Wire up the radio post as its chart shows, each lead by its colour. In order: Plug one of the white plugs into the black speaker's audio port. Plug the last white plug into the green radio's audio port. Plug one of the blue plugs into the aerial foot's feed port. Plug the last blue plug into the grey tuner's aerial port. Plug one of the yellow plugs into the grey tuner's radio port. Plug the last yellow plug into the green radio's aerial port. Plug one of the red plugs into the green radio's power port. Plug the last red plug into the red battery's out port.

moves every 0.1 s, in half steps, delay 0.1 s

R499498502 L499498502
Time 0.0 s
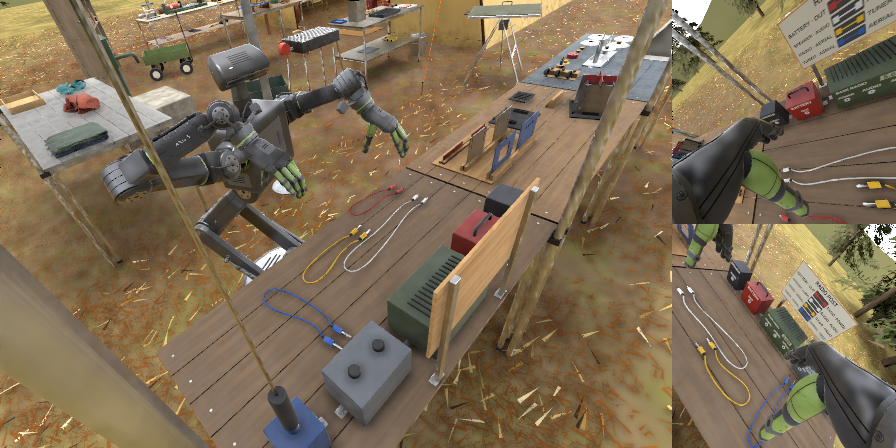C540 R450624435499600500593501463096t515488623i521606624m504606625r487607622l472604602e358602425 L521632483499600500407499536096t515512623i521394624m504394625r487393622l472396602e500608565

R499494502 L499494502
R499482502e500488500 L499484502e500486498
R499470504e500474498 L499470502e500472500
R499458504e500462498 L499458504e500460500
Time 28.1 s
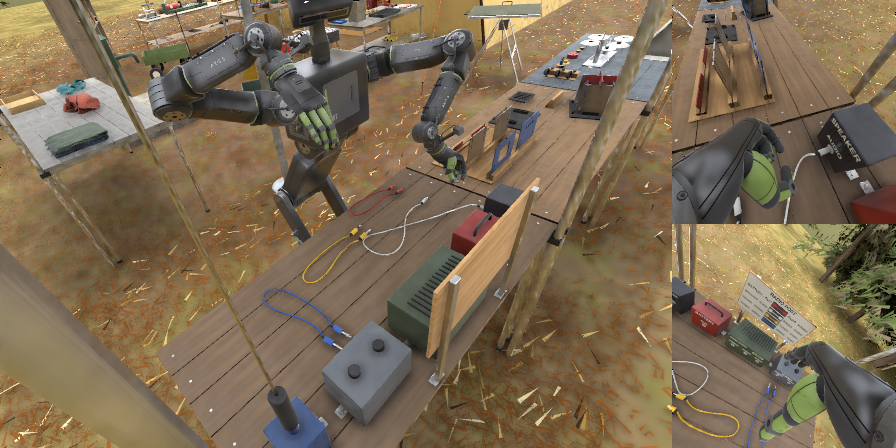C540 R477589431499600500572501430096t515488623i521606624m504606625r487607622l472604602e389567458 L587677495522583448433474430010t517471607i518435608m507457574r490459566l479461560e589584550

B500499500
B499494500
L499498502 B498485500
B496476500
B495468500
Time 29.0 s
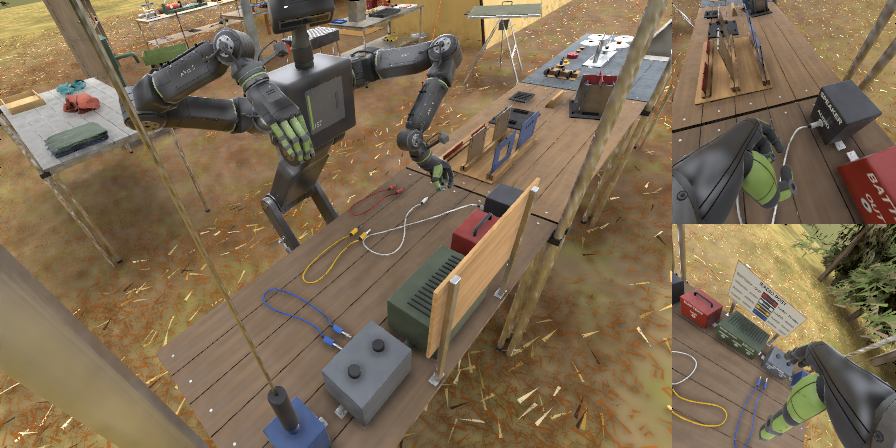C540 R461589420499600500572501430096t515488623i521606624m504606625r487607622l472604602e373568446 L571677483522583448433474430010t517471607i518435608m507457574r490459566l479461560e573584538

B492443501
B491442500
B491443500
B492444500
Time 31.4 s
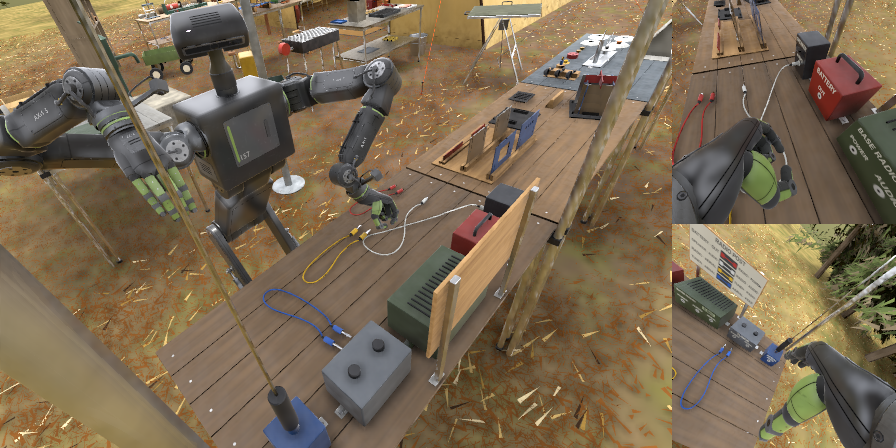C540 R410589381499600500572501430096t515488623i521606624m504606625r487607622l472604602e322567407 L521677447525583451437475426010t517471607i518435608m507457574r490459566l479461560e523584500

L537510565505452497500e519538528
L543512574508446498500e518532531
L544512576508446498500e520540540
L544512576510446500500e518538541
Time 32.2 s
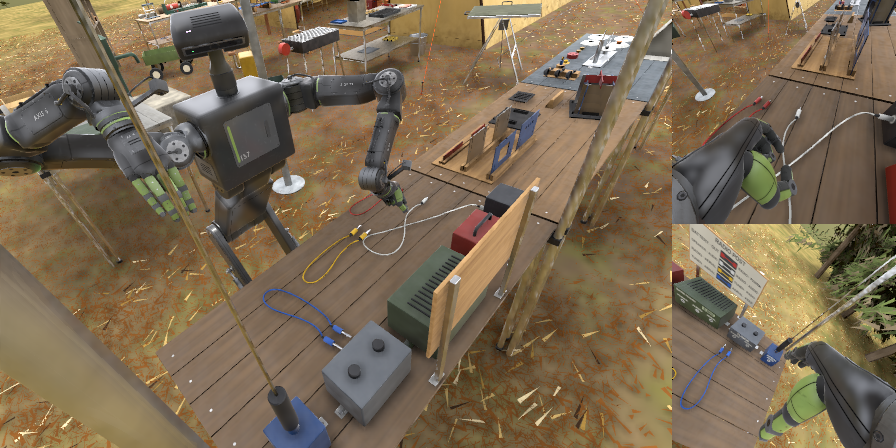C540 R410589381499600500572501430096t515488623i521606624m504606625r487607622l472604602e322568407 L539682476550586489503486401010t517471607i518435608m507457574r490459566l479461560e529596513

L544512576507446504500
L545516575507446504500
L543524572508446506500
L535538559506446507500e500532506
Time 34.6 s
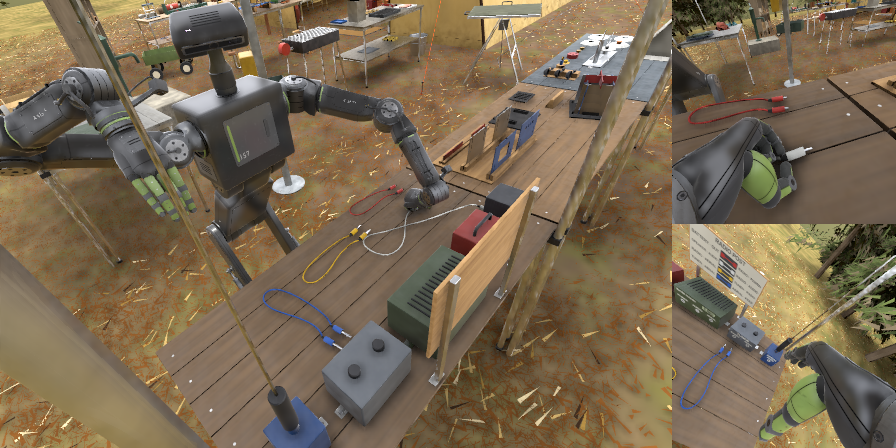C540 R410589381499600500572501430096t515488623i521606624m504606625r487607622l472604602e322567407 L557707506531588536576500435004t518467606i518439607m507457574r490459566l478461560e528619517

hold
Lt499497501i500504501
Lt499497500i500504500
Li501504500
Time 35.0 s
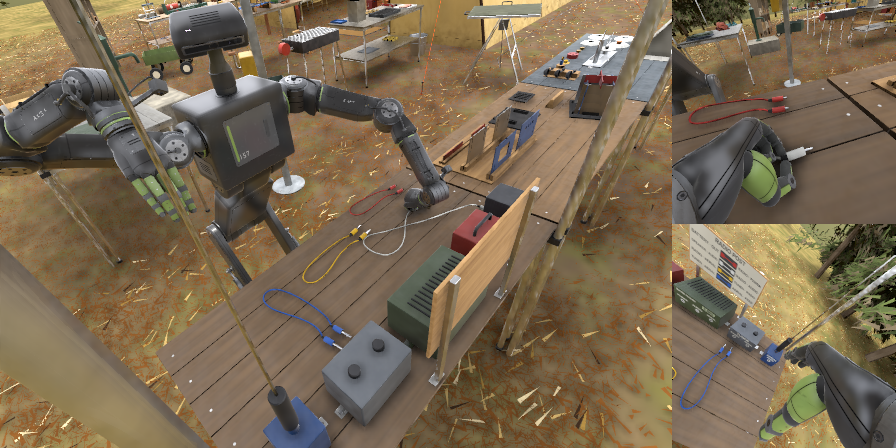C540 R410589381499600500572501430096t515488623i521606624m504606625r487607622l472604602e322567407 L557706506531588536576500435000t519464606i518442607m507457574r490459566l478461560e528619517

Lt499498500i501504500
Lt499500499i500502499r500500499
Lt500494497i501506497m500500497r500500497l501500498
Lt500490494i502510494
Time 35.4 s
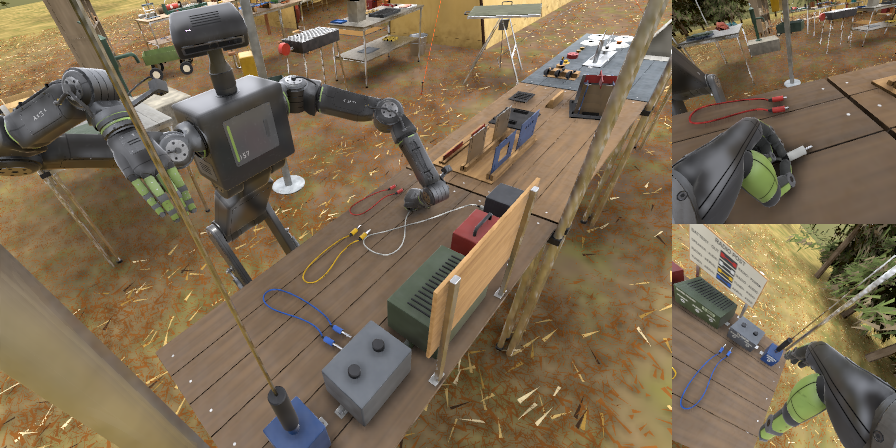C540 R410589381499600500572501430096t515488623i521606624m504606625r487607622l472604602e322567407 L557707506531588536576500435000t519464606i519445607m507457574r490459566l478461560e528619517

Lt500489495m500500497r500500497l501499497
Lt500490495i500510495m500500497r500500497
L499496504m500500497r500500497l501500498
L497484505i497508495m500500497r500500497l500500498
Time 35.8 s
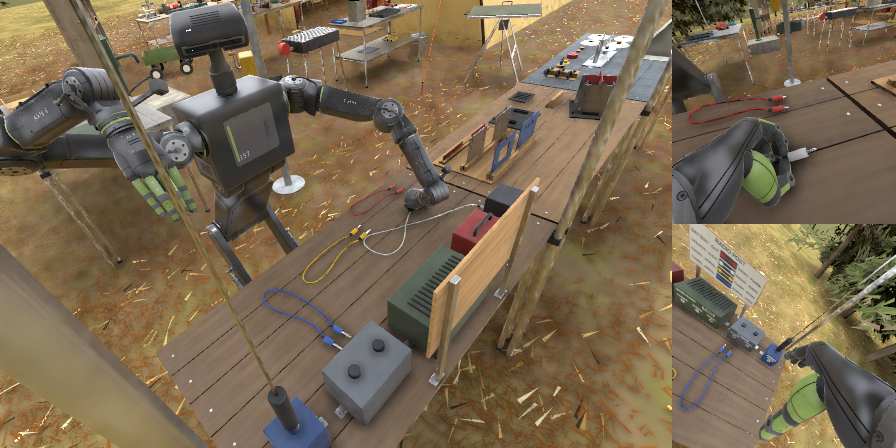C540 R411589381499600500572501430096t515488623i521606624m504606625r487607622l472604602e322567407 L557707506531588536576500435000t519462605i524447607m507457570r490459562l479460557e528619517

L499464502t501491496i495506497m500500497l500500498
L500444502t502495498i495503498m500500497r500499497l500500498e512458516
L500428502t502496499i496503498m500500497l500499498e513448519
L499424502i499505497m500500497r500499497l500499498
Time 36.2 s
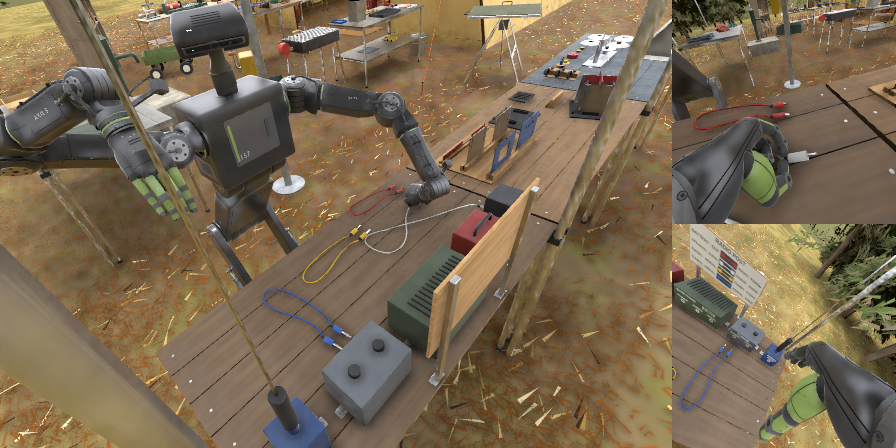C540 R411589381499600500572501430096t515488623i521606624m504606625r487607622l472604602e322568407 L557700506531588535576500435000t516462605i521446608m507457566r490459559l479460554e530614520

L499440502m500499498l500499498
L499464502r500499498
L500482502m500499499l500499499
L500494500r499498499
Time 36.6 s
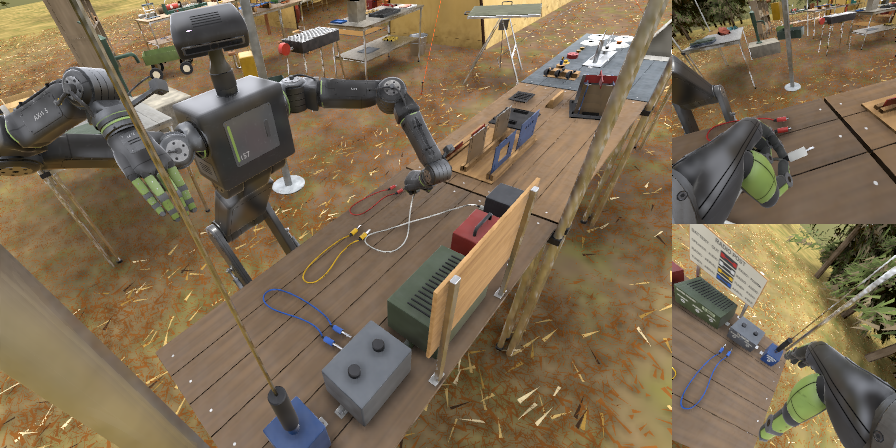C540 R411589381499600500572501430096t515488623i521606624m504606625r487607622l472604602e322567407 L557687506530588536576500435000t516462606i519446608m507456563r490458556l478459551e531605524

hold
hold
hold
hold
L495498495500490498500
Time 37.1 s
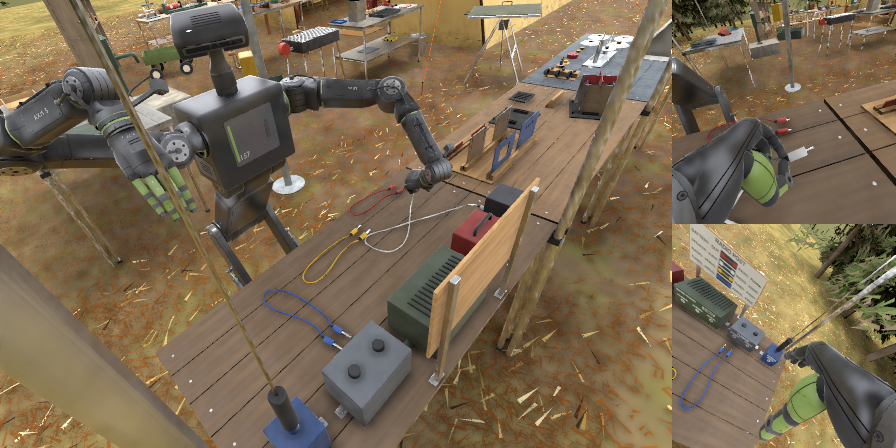C540 R411589381499600500572501430096t515488623i521606624m504606625r487607622l472604602e322567407 L557687506530588536576500435000t516462606i519446608m507455563r489457556l478458551e531605524

L490498486497476497500
L485498473495458495500
L479498464494444493500
L476500461496438491500e496512483
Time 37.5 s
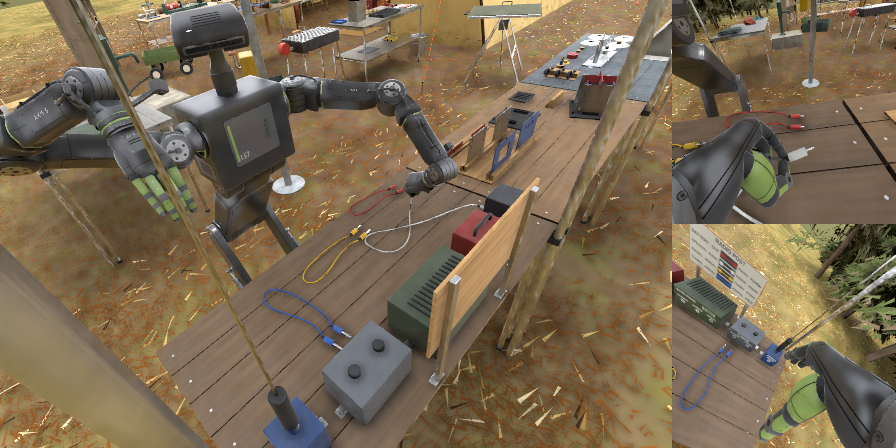C540 R411589381499600500572501430096t515488623i521606624m504606625r487607622l472604602e322568407 L554687501522588541592495460000t516462606i519446608m507455563r489457556l478458551e531608521

L478500460495438489500e497506488
L478498460497436488500e499506494
L476498461497436488500e501506504
L476498461500436490500e500500508
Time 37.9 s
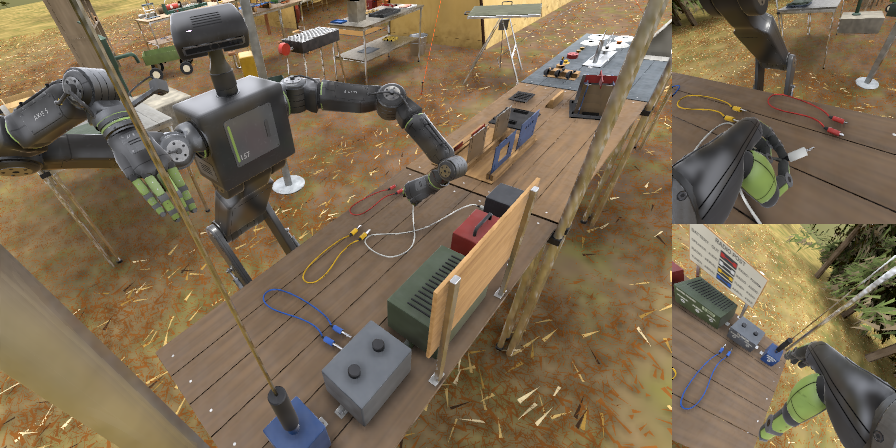C540 R411589381499600500572501430096t515488623i521606624m504606625r487607622l472604602e322568407 L548687491509588547599486507000t516462606i519446608m507455563r489457556l478458551e530609520

L476498463500436490500t502494498i501506497
L478498462501436489500t502495498
L476498463503436489500t502494497
L476500463503436489500t502495498
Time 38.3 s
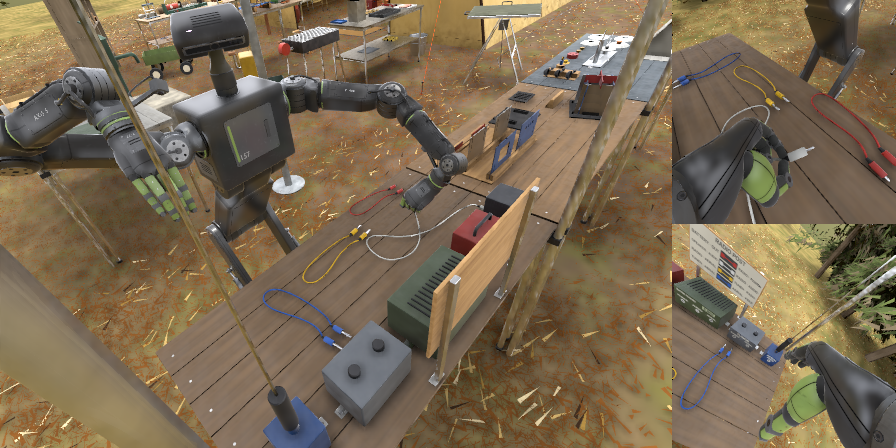C540 R411589381499600500572501430096t515488623i521606624m504606625r487607622l472604602e322568407 L543687484494587549586479547000t516462606i519446608m507455563r489457556l478458551e531609523

L476498461504436491500t502493497i501507496e503488528
L476498461506436492500t502492496e502484524
L476498463508436492500t503491496i502509495e502484524
L474498463509434494500t502492496i501508495e502486524
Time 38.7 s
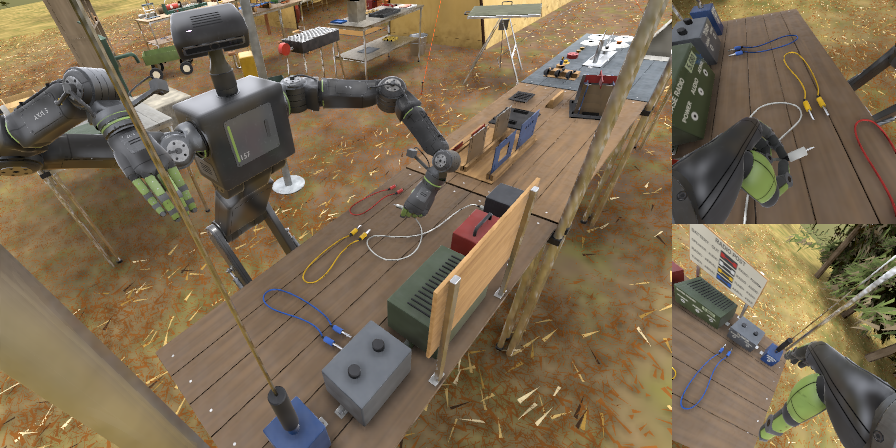C540 R411589381499600500572501430096t515488623i521606624m504606625r487607622l472604602e322568407 L536687474475586545547470583000t516462606i519446608m507455563r489457556l478458551e532606530

L474498463509434496500t502494497i501507496e502480516
L474500463510434498500t502492496i502508495e501480512
L474498463510436498500t502491496i502509495
L476496463510436498500t503490495i502510494
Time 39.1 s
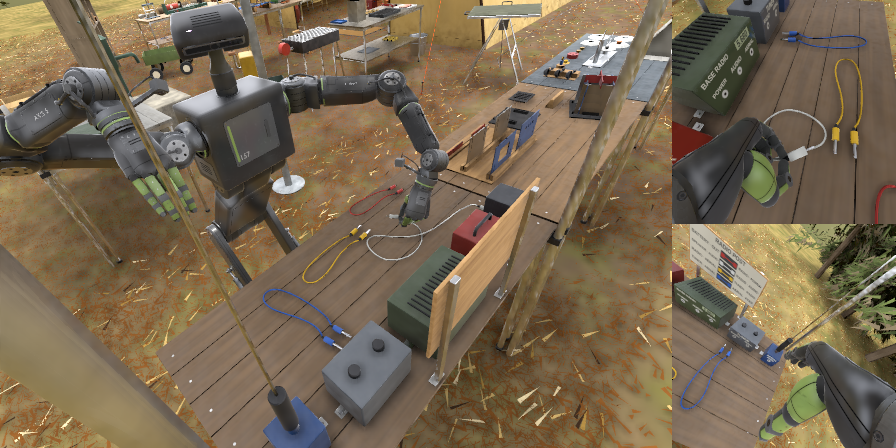C540 R411589381499600500572501430096t515488623i521606624m504606625r487607622l472604602e322568407 L531687466459584536507463593000t516462606i519446608m507455563r489457556l478458551e532603532

L474498461512434499500t502489494i501511493
L474498461511434501500t502488493i501512492e500488494
L474498463511436503500e500498494
L472498464510434506500e500498492
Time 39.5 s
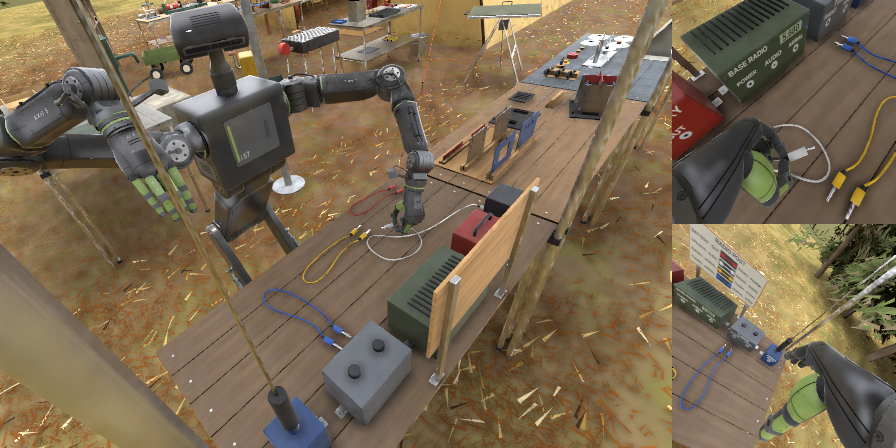C540 R411589381499600500572501430096t515488623i521606624m504606625r487607622l472604602e322568407 L525687456446582520463456582000t516462606i520447608m507455563r489457556l478458551e532599532

L472498462510434506500e500500484
L474500461510434506500e499496480
L474498461508434506500e499498471
L474498461506434509500e498500474
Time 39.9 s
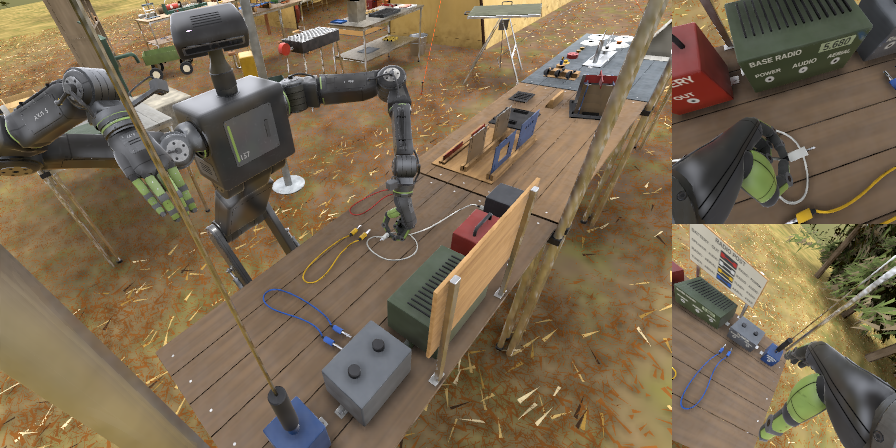C540 R411589381499600500572501430096t515488623i521606624m504606625r487607622l472604602e322568407 L519687447438579497432448552000t516462606i520447608m507455563r489457556l478458551e532599529

L472500462507434511500e498502466
L472500462505434511500t502491496i501508495e495498462
L475494459502434510500t502490495i501510494
L472502464503434512500t502494497i500506496
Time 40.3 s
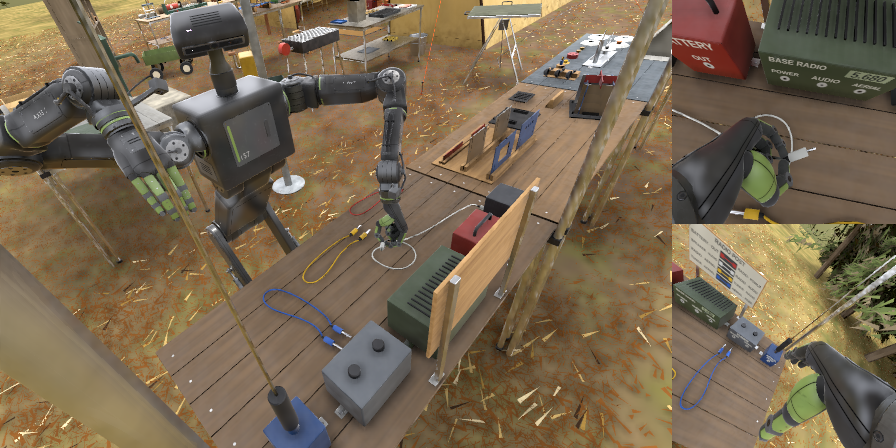C540 R411589381499600500572501430096t515488623i521606624m504606625r487607622l472604602e322568407 L512688436442574467420441507000t516462606i521447608m507455563r489457556l478458551e531599519

L475496459501434512500
L481510457499434513500
L492518452499434511500
L509530454497434511500e484554459
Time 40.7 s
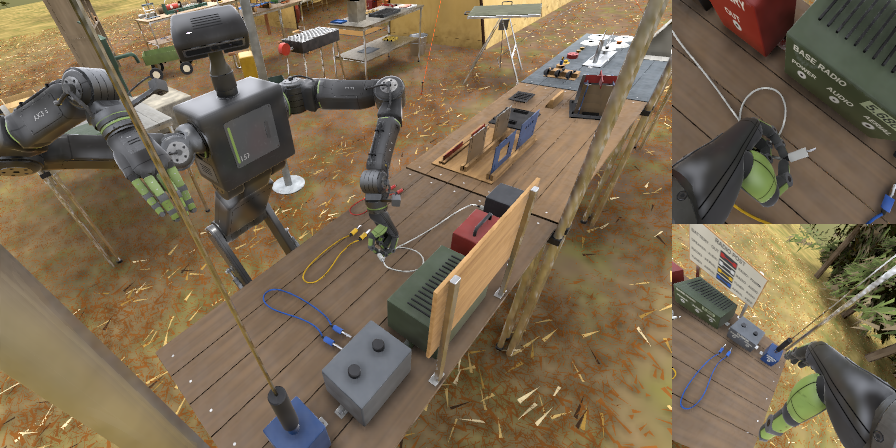C540 R410589381499600500572501430096t515488623i521606624m504606625r487607622l472604602e322568407 L509689426456571444429435474000t516462606i520446608m507455563r489457556l478458551e529601512

L519536460495438512500i500507496e485582479
L520530474496454507500e484602504
L517522485497470505500t502492496i500508495e482602517
L517506494496482501500t502494497i500507496e486560512
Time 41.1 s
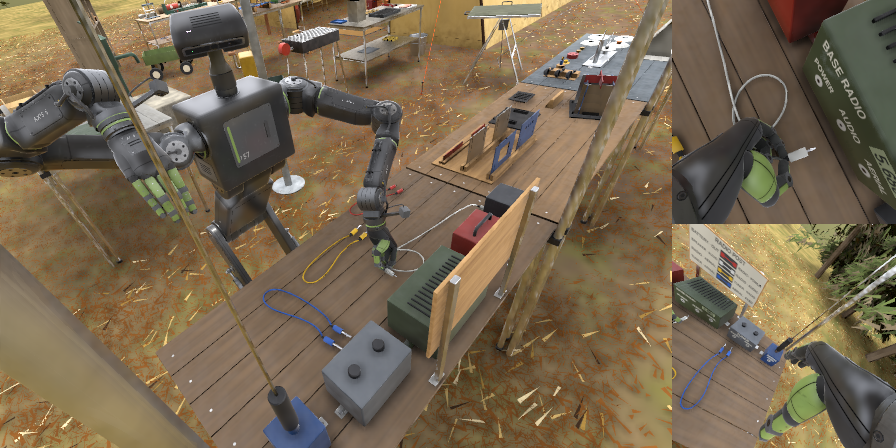C540 R411589380499600500572501430096t515488623i521606624m504606625r487607622l472604602e322568407 L513696417477567429448430450000t516462606i520446608m507455563r489457556l478458551e525617507

L511500495i501506497e494520500
L505498495
L503498497
hold
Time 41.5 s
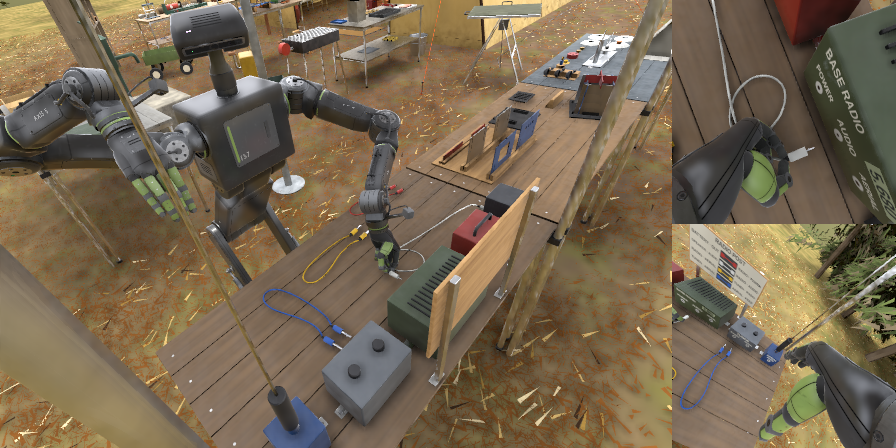C540 R410589380499600500572501430096t515488623i521606624m504606625r487607622l472604602e322568407 L516696416481566428451430449000t516462606i519446609m507455563r489457556l478458551e524625508

hold
L500498502
L500498502
hold
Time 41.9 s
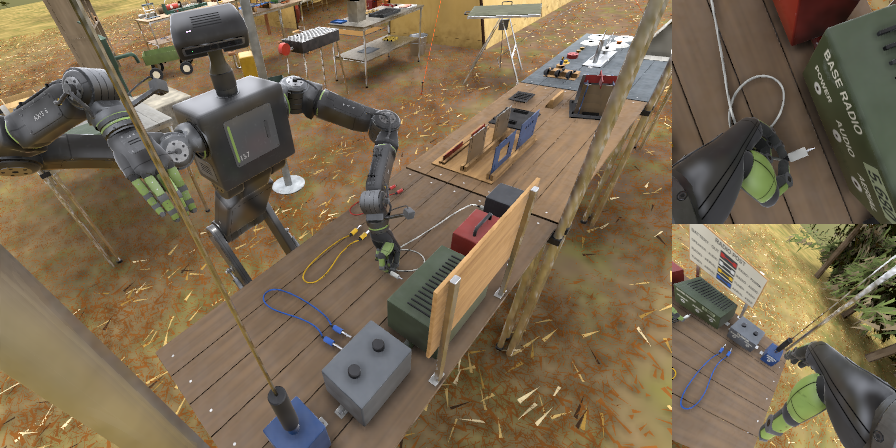C540 R410589381499600500572501430096t515488623i521606624m504606625r487607622l472604602e322567407 L516696416481566428451430449000t516462606i519446609m507455563r489457556l478458551e524625508

hold
L513498493503500503500
L525498484505502505500
L528498481505502505500
L526498481503500505500
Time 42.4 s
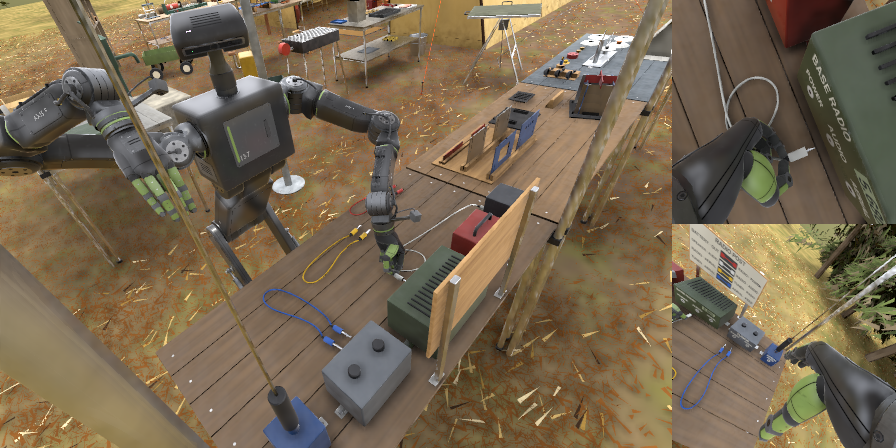C540 R410589381499600500572501430096t515488623i521606624m504606625r487607622l472604602e322567407 L520697412478568430453430447000t516462606i519446609m507455563r489457556l478458551e522625505

L521496486
L513496493
L509498494500500500500
L507498494
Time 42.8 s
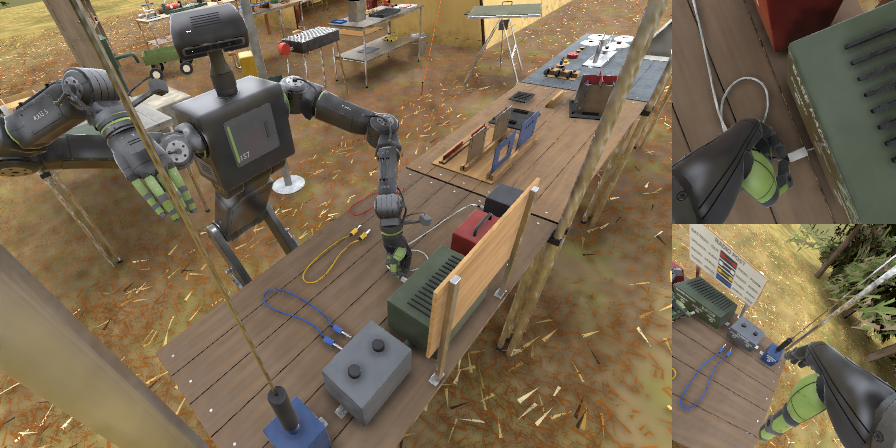C540 R410589381499600500572501430096t515488623i521606624m504606625r487607622l472604602e322568407 L523697410477568430454429446000t516462606i519446609m507455563r489457556l478458551e521625502

L505498497
L504498499
L504498499
Li501507496
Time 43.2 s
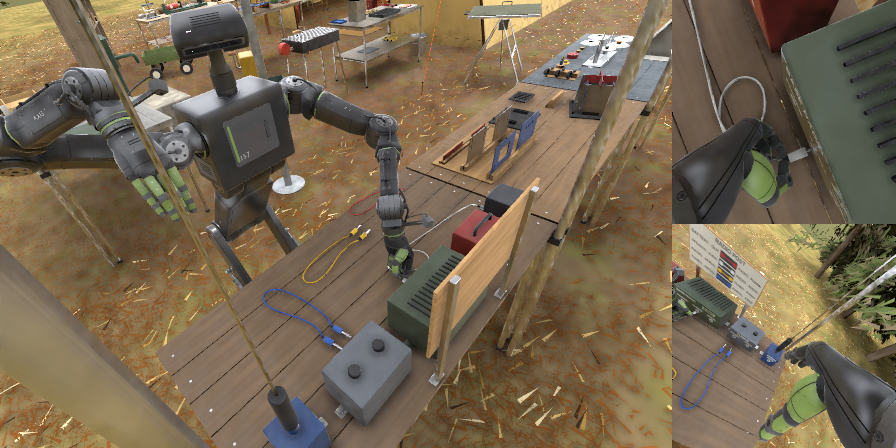C540 R410589381499600500572501430096t515488623i521606624m504606625r487607622l472604602e322568407 L524697409477568431454430446000t516462606i519446609m507455563r489457556l478458551e521625501

Lt502492496i501508495
Lt502491495i501509494
Lt503489494i502510493
L506494499t503488494i502511493
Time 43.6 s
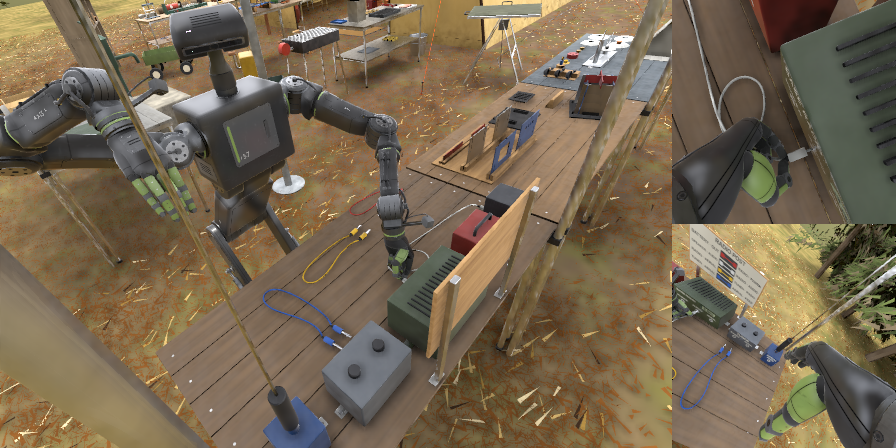C540 R410589381499600500572501430096t515488623i521606624m504606625r487607622l472604602e322567407 L524697409477568430454429446000t516462606i519446608m507455563r489457556l478458551e520625501

L509492496500498498500i502512493
L513494493t503488493
L515494492
L512494491498500499500
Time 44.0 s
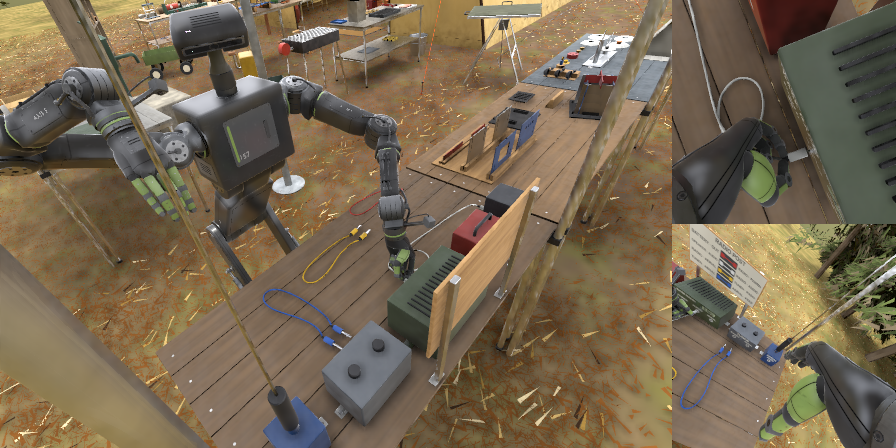C540 R410589381499600500572501430096t515488623i521606624m504606625r487607622l472604602e322567407 L525697408478569431454430445000t515462606i520446609m507455563r489457556l478458551e520625500

L513494486
L513492485
L515490486
L517488487
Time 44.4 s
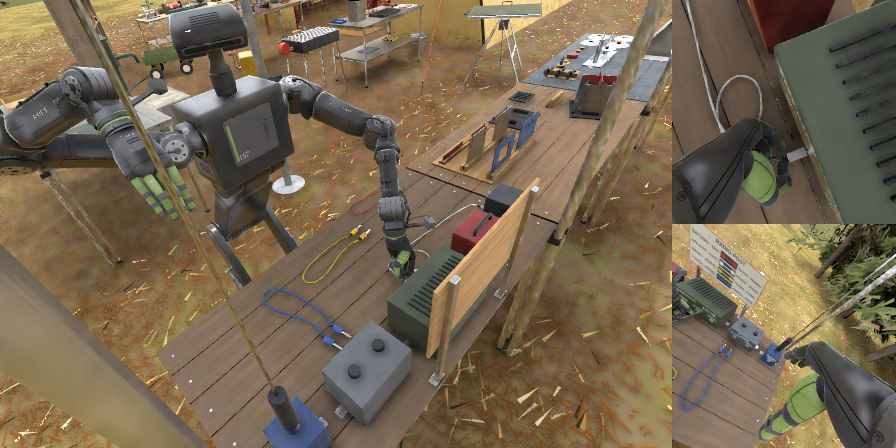C540 R410589381499600500572500430096t515488623i521606624m504606625r487607622l472604602e322567407 L525697407478568431454430445000t515462606i520446609m507455563r489457556l478458551e519626499

L518488489
L518490491
L521492493
L518492491
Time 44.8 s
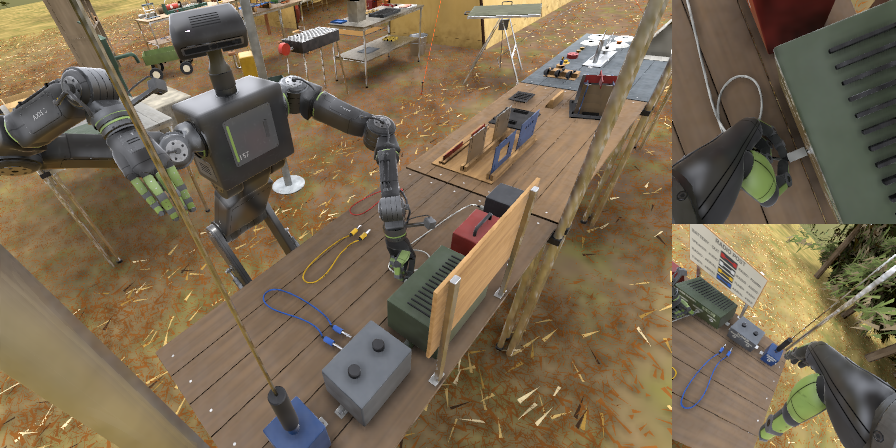C540 R410589381499600500572500430096t515488623i521606624m504606625r487607622l472604602e322567407 L525697407478568430454430446000t515462606i520446609m507455563r489457556l478458551e519625499

L512492491
L510492491
hold
hold
hold
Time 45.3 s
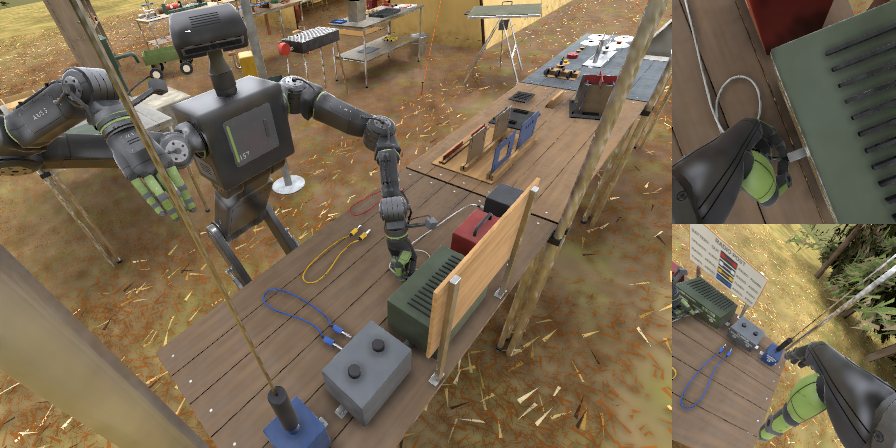C540 R410589381499600500572501430096t515488623i521606624m504606625r487607622l472604602e322567407 L526697407478568430454430446000t515462606i520446609m507455563r489457556l478458551e519625498

L514490490
L517488487
hold
hold
L511492493
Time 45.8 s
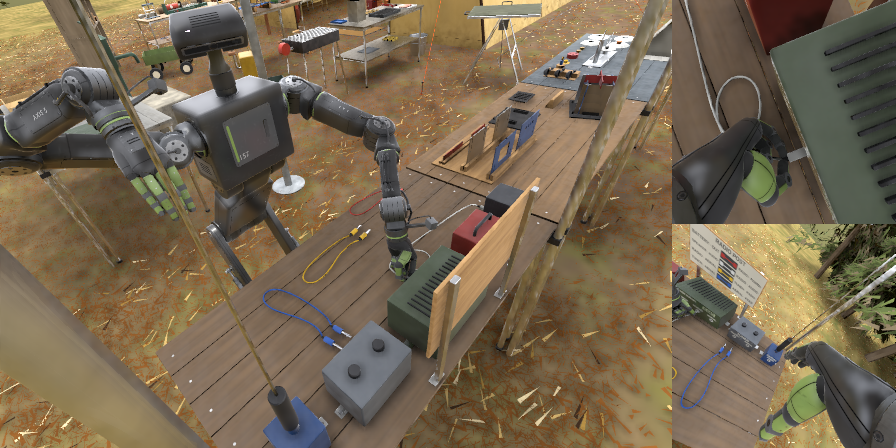C540 R410589381499600500572500430096t515488623i521606624m504606625r487607622l472604602e322567407 L526697407478569431454430445000t515462606i520446609m507455563r489457556l478458551e519626498

L504494501e505492505
L501496504
L497498505
hold
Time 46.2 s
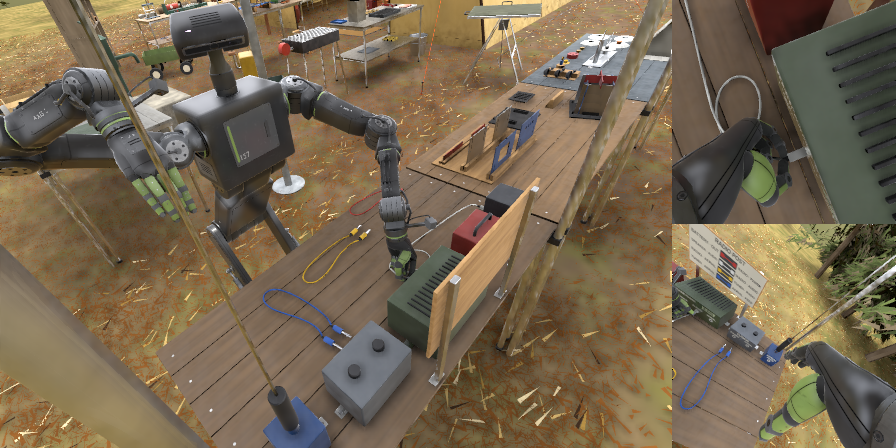C540 R411589380499600500572501430096t515488623i521606624m504606625r487607622l472604602e322567407 L526697407478568430454430446000t516462606i520446609m507455563r489457556l478458551e520625499

hold
L499496504
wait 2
Lt502493496i500508494m500500502r500501502l500501501
Lt502501499i499498497m500501507r501502506l501501503
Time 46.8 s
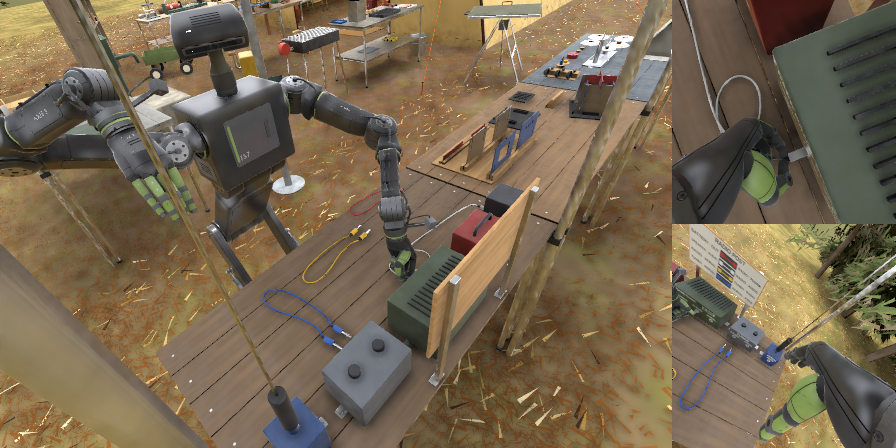C540 R411589380499600500572501430096t515488623i521606624m504606625r487607622l472604602e322567407 L526697407478568430454430446000t516462606i520446609m507455563r489457556l478458551e520625499

Lt501508500i498490499m500501507r500501506l501502507
Lt501509501i498489500m499500506r500501504l501502506
Lt500508501i498490501m499500506r500500502
Lt500503500i499497500r500500502l500500502
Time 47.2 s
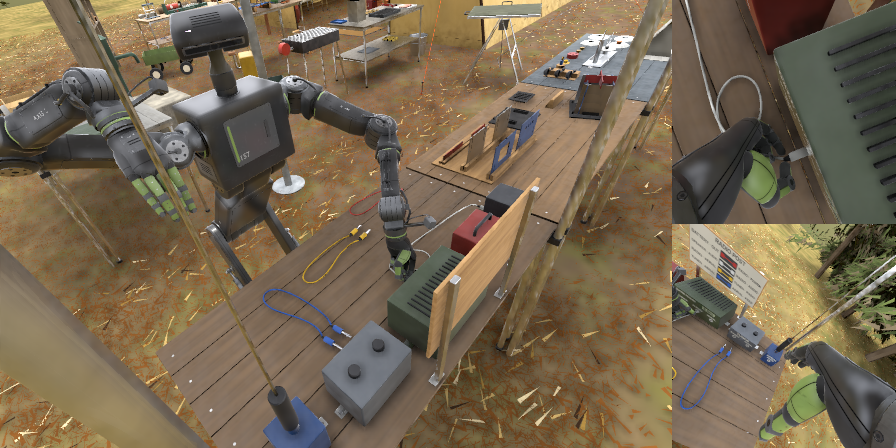C540 R410589381499600500572501430096t515488623i521606624m504606625r487607622l472604602e322568407 L526696407478568430454430446006t517468606i518438608m506456570r490458562l479460557e520625500

Lm500500502r500500502
Lr500500502
Li500501500
L499496502r500501501
